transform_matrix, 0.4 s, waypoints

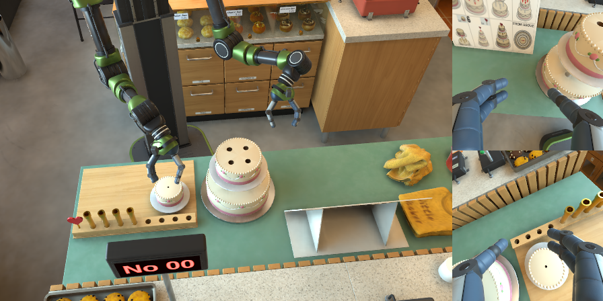R 685 -143 1018, 58 -26 -78, -55 -83 -13, 64, tips 0 -41 146, 12 39 147, -12 40 147. L 603 350 1022, 65 -18 -74, -26 -96 1, 64, tips 0 41 146, 12 -40 147, -12 -40 147. Base. Camera 1521 -235 2169, -59 22 -78, 36 93 -1
right matrix: 0.608 -0.546 0.577 0.685 -0.499 -0.828 -0.258 -0.143 0.618 -0.131 -0.775 1.018; gripper: 0.064; thumb: 0.000 -0.041 0.146; index: 0.012 0.039 0.147; middle: -0.012 0.040 0.147
left matrix: 0.716 -0.265 0.645 0.603 -0.191 -0.964 -0.184 0.350 0.671 0.009 -0.741 1.022; gripper: 0.064; thumb: 0.000 0.041 0.146; index: 0.012 -0.040 0.147; middle: -0.012 -0.040 0.147
base: 0.000 0.000 0.000

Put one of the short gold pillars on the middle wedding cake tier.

right matrix: 0.367 -0.851 0.374 0.697 -0.597 -0.524 -0.607 -0.280 0.713 0.000 -0.701 0.954; index: 0.012 0.040 0.147; middle: -0.012 0.039 0.147
left matrix: 0.720 -0.256 0.645 0.602 -0.190 -0.967 -0.171 0.351 0.667 0.001 -0.745 1.017; index: 0.012 -0.039 0.147; middle: -0.012 -0.039 0.147
